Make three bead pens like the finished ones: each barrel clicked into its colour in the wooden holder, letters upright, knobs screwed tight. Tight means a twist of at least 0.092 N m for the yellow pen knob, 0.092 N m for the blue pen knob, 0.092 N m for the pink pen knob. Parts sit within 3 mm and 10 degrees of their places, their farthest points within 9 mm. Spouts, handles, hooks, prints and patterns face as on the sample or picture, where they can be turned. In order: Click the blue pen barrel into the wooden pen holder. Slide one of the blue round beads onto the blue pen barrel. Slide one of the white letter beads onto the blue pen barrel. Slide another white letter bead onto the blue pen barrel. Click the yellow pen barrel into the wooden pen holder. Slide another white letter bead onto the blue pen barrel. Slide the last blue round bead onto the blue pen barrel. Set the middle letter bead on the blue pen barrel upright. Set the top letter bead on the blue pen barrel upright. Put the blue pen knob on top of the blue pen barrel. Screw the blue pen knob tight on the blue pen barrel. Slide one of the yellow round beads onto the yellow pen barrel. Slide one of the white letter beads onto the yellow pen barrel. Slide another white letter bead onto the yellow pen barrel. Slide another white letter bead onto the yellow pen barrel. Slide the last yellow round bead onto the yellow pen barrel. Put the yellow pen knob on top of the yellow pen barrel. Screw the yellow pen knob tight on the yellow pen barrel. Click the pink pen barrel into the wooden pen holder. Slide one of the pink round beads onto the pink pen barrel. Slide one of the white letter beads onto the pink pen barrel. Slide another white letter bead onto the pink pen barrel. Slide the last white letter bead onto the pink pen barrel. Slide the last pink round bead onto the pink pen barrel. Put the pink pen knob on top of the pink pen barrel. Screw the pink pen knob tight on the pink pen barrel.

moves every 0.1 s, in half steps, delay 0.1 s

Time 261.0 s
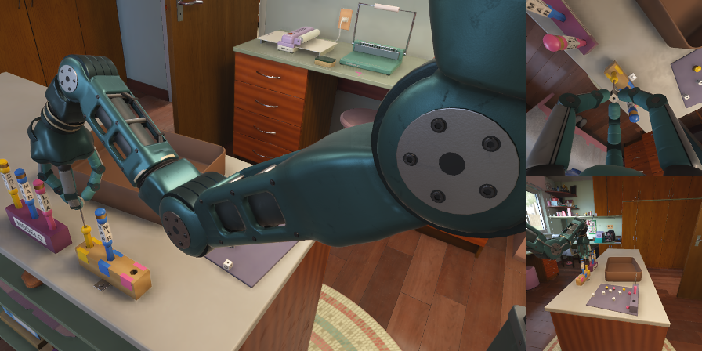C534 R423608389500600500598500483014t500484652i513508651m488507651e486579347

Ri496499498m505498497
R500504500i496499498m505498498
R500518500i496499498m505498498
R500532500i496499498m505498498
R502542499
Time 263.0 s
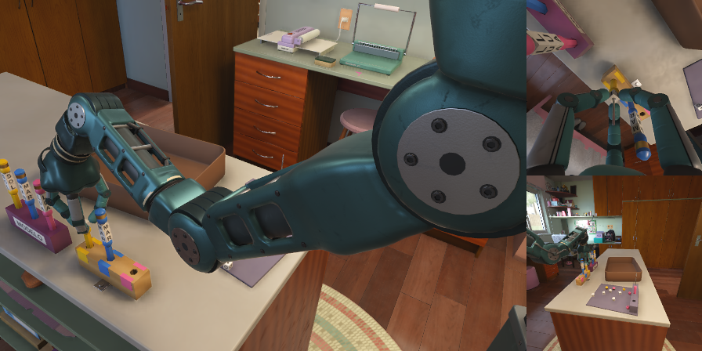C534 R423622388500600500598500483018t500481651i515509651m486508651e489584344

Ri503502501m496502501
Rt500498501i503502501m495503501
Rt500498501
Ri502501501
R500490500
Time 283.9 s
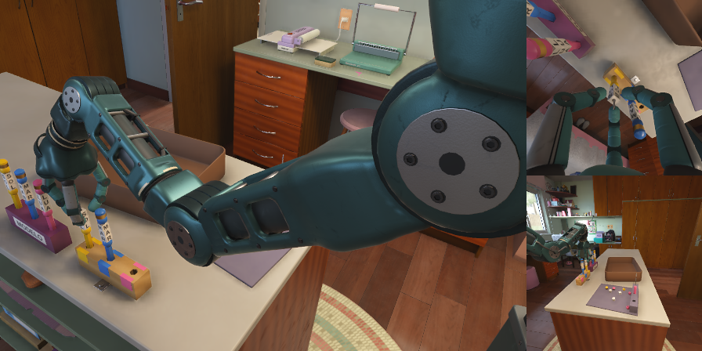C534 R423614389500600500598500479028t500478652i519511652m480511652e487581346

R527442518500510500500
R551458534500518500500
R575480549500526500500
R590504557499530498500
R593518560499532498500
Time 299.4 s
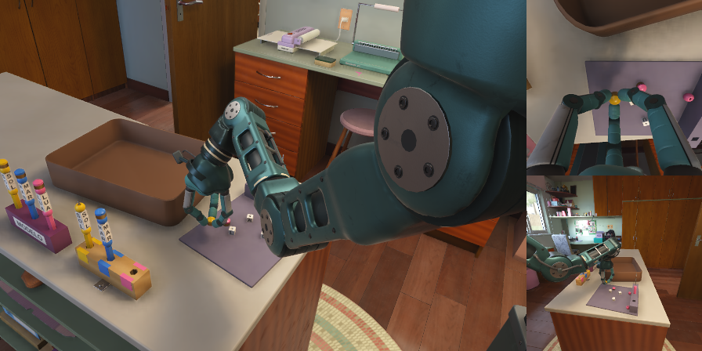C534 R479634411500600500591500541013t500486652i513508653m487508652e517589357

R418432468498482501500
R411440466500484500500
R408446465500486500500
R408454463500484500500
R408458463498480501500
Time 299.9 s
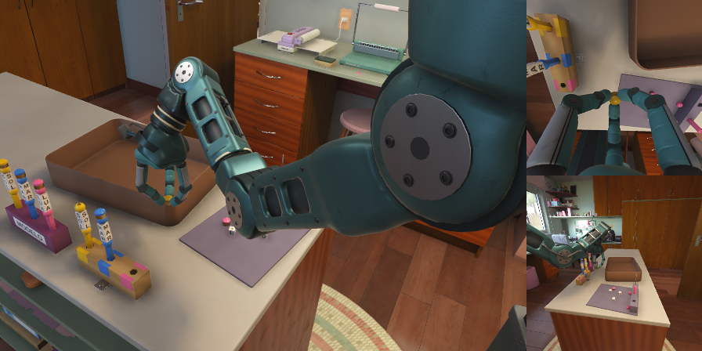C534 R455614402500600500583500555013t500486652i513508653m487508652e500580359

R408464465500474500500
R413468466500470500500
R420474469500466500500
R427478471499470503500
R435482475501476502500
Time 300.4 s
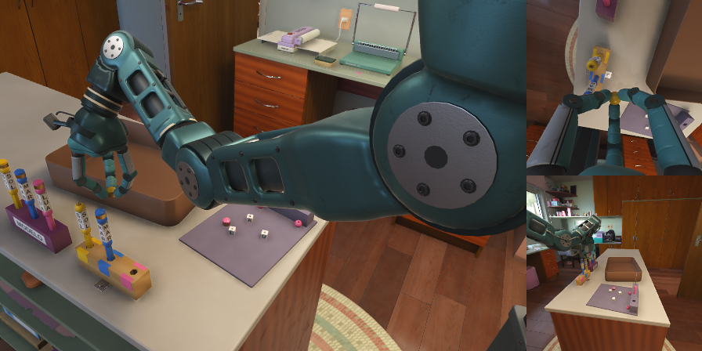C534 R434605394501600500569499573013t500486652i513508653m487508652e487569359

R449486481501484502500
R468492487500492500500
R485498494500496500500
hold
hold
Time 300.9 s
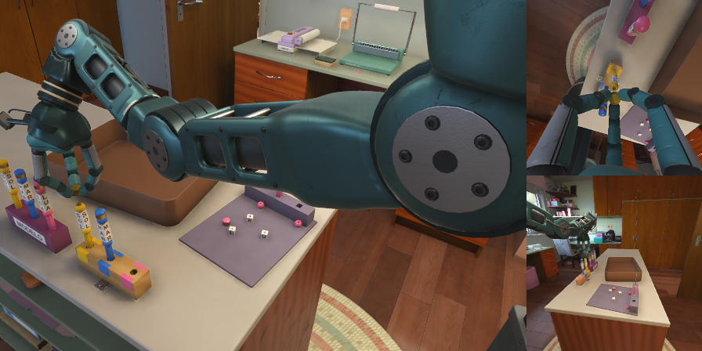C534 R423602389501600500558500581013t500486652i513508653m487508652e479559358

hold
hold
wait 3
R499514498
R499526498
R499528498
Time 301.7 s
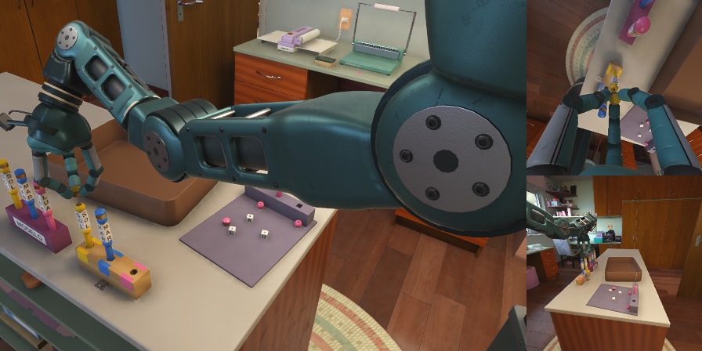C534 R423604389500600500558500581013t500486652i513508653m487508652e479559358

R500522500
R500516500
R500514500
hold
hold
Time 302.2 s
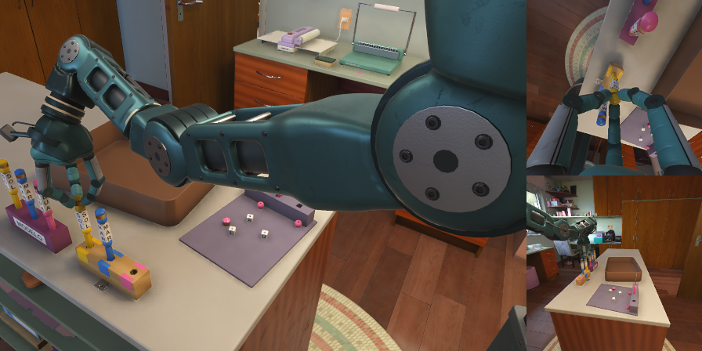C534 R423608389500600500558500581013t500486652i513508653m487507652e480561358

R500504500
hold
R500504500500502500500
R500504500500516500500
R500504500498530501500
R500504500498538501500
R500504500500538500500
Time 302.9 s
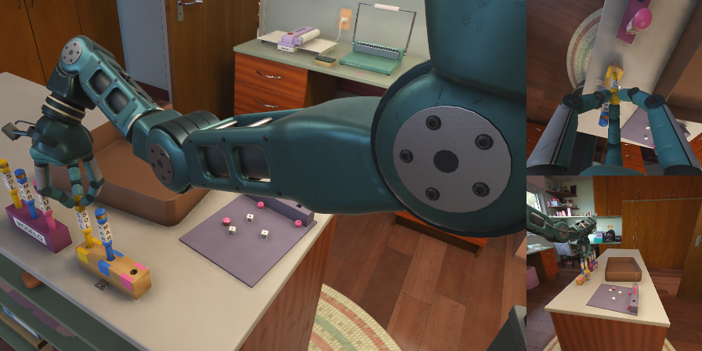C534 R423608389500600500569500572013t500486652i513508653m487507652e481565357

R500504500500538500500
R498504501500540500500
R498504501500540500500
R500504500500538500500
R500504500500538500500
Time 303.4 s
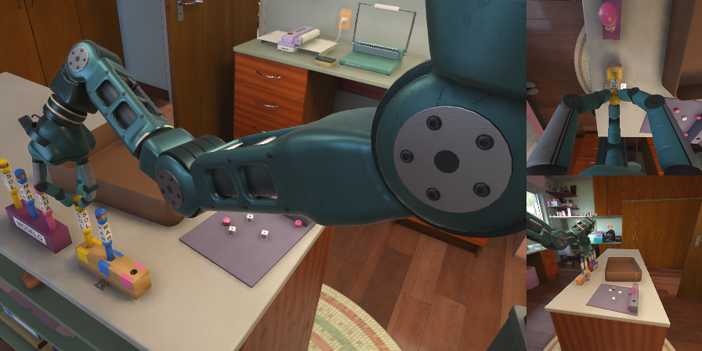C534 R423608389500600499588500547013t500486652i513508653m487507652e483571354

R500504500502538499500
R498504501503538501500
R498504501501538502500
R500504500500538500500
R500504500500538500500
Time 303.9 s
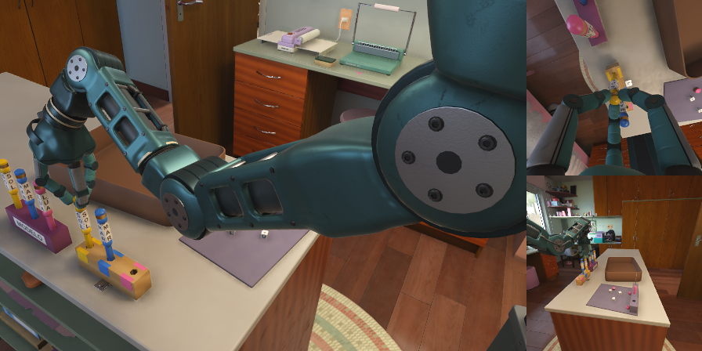C534 R423608389499600500599501510013t500486652i513508653m487507652e485577349

R500504500500538500500
R500504500500538500500
R500504500500538500500
R498504501500538500500
R498504501500538500500
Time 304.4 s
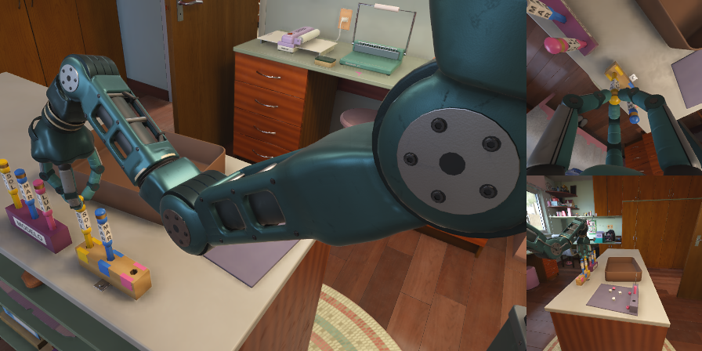C534 R423608389499600500597501476013t500486652i513508653m487507652e485580346

R500504500502534499500
R500504500502522499500
hold
hold
R500506500t500506497i491496495m509494495
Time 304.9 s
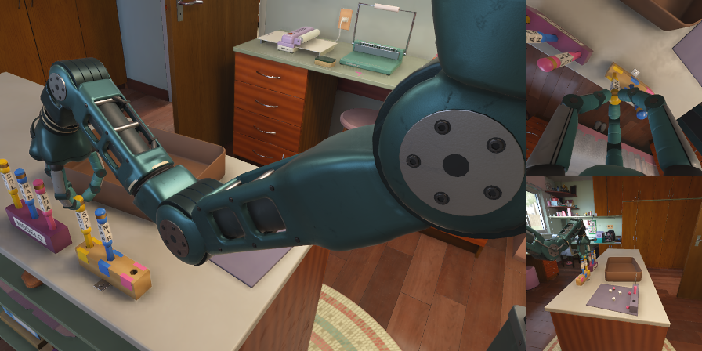C534 R423608389499600500590501456013t500486652i513508653m487507652e485581344

R502508499499498498500t500502499i497498499m503498499
R502508499499492498500t500499500i501500500m499500500
R500508500499478498500t500499500m499501500
R500508500500442500500t500498500i502501500m498501500
R501506502500406500500t500498500i502501500m498501500
R501502502500388500500t500496500i504502500m496502500
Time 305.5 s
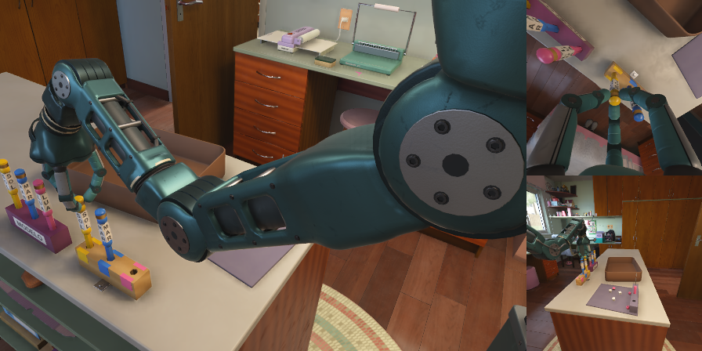C534 R423609389501600500597500475017t500484653i515509653m486508653e485580346

R501500502498384501500i503502500
R498500501498384501500i502501500m498501500
R498500501500392500500
R498500501501432502500
R500502500499474503500
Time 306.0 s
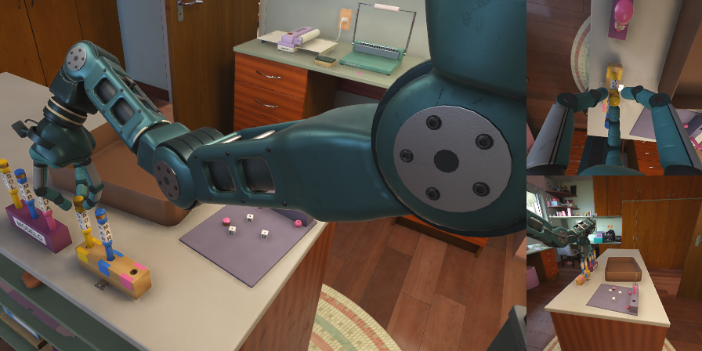C534 R423609389501600500572499569025t500480653i518511653m482510653e482566356

hold
hold
hold
R498502501
R498502501502486499500t500505500i495497500m504497500
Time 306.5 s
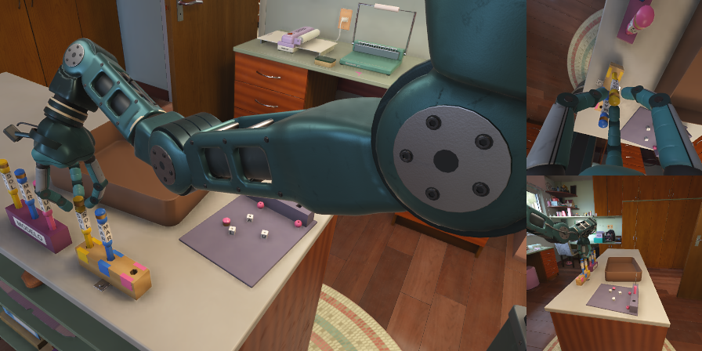C534 R423609389499600500564501577025t500480653i518511653m482510653e481563357

R500502500502460499500
R500504500500452500500t500505500i495497500m505497500
R500504500499462498500t500501500i494497500m505497500
R500504500499484498500i494497500m501500500
R500504500500504500500t500504498i495497497m505497497
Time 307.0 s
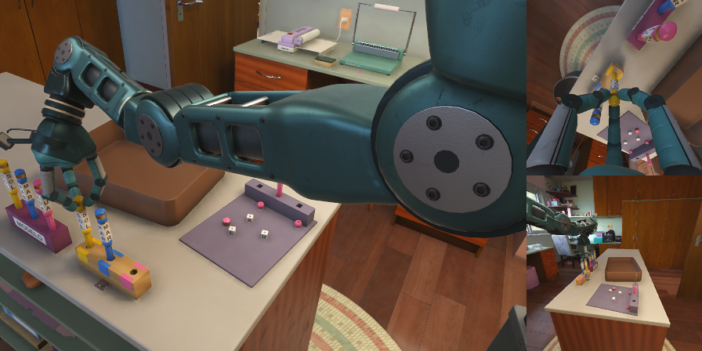C534 R423609389500600500539500592015t500484653i513507654m486508654e477553360

R498506501500534500500t500509496i491495494m509495495
R500506500500568500500t500512494i488493491m513492492
R500504500500590500500t500508497i491495495m509494495
R502502499500602500500t500508496i490494494m510494494
R500502500501608502500t500509496i488493493m511493494
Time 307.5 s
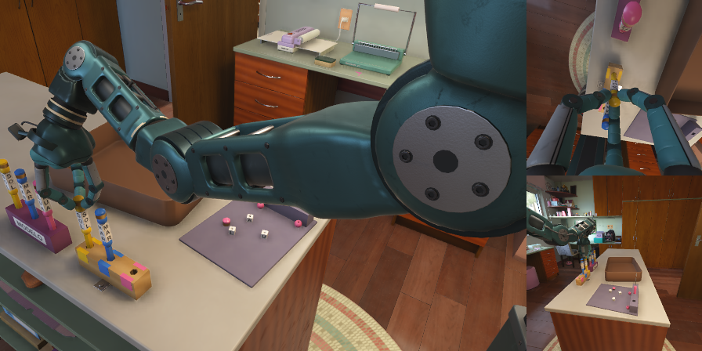C534 R423609389501600500579499562013t500486652i513507653m487507652e482566356

R499502498501610502500
R499502498501608502500
R499502498500608500500i487492493
R499502498500590500500
R497502499501552502500
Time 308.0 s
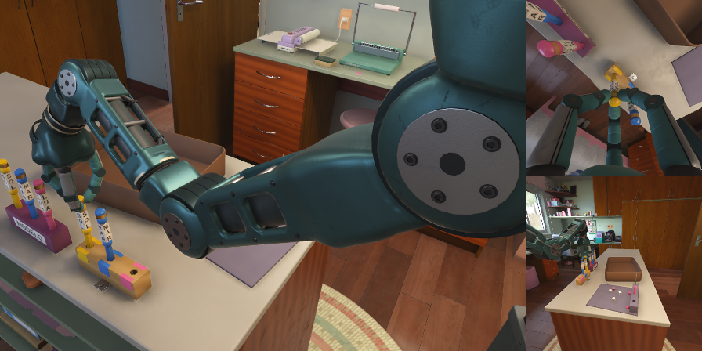C534 R423609389500600500593500463012t500486652i513507653m487507652e485581345

Rt500508497i489493494m510494495
Rt500506497i491494495m508495496
hold
Rt500504498i494497497m505497498
R501500502t500501500i499499500m501499500
R501498502499496498500t500499500i501500500m499500500
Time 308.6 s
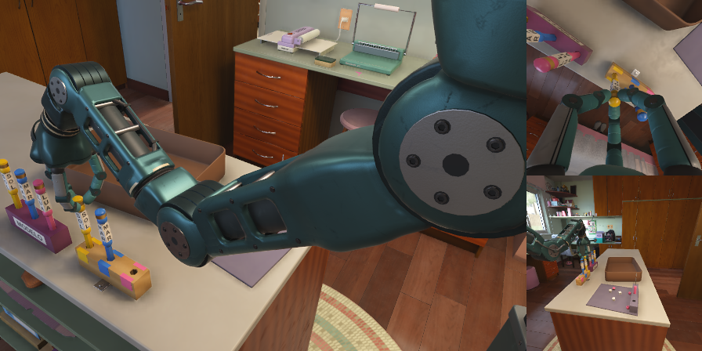C534 R423609389499600500590501457013t500485652i513507653m487508652e485581344

R500500500499490498500t500499500i501501500
R500502500500470500500t500498499i502501499m499501499
R502502499500432500500t500498499i502501499m498501499
R503500501500400500500t500496500i503502500m496502500
R500502500500386500500m498501500
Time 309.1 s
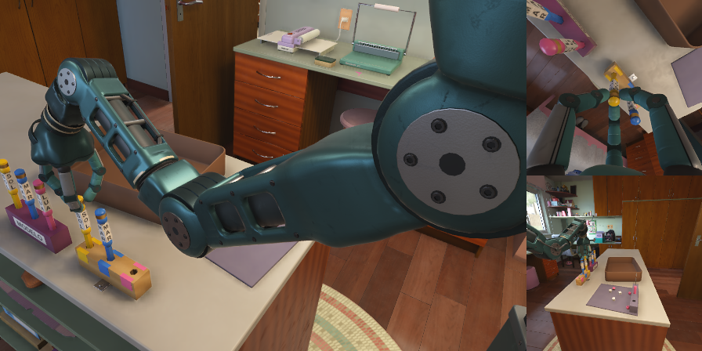C534 R423609389501600500600499500020t500482652i516509652m484509652e486578348

R499502503500384500500i502501500m499501500
R499502503498384501500
R498500501498402501500
R499500498498446501500
Rm499500500
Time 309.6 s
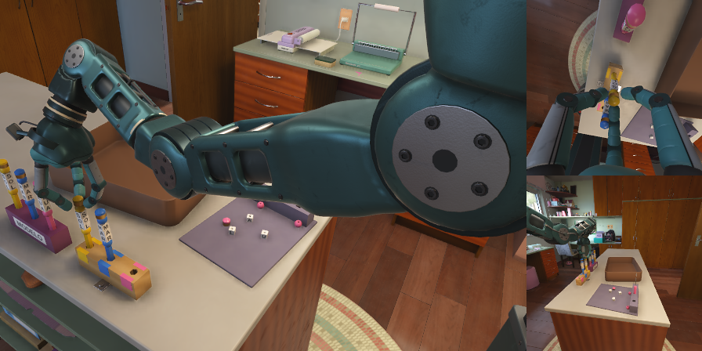C534 R423609389500600500564500576024t500480652i518510652m483510652e481563357

R500502500500498500500
hold
hold
hold
R500504500500474500500t500502500i498499500m501500500
R500504500500450500500t500505500i496497500m504498500
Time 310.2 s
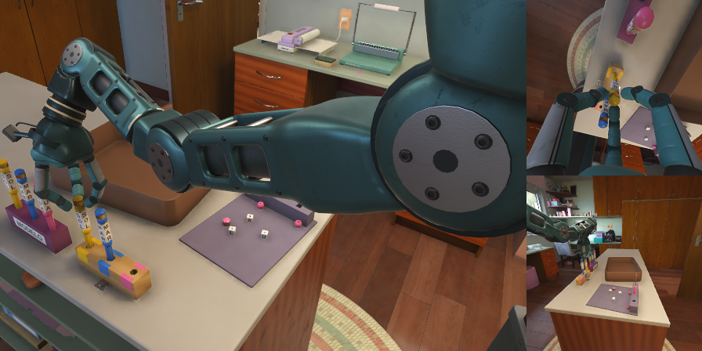C534 R423609389500600500562500578024t500480652i518510652m482510652e480561358

R500502500500454500500t500505500
R500504500500472500500t500505500i495497500m504498500
R500504500500494500500t500505500i495497500m504498500
R500502500500516500500t500499500i499500500m504498500
R501504502500552500500t500503498i496498497m503498498
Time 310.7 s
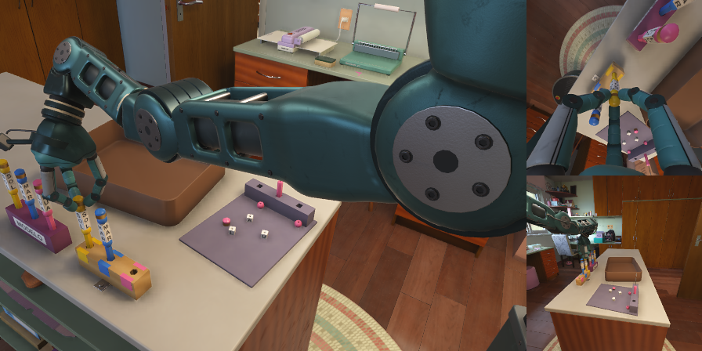C534 R423609389500600500539500592015t500485653i514508653m486508653e477553360

R501504502500582500500t500507496i491495494m508496495
R500504500500598500500t500511495i487492492m511494493
R499502498500606500500
R499502498500608500500
R499502498501608502500
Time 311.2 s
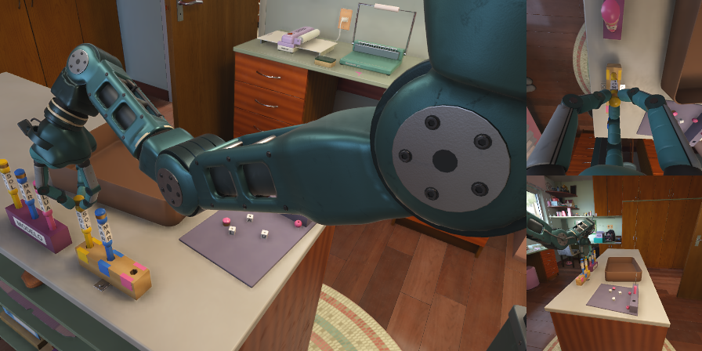C534 R423609389501600500589500545012t500486652i513507652m488507652e484571353

R499502498500608500500
R499500498500604500500
R499500498502572499500
R500500500503532501500
hold
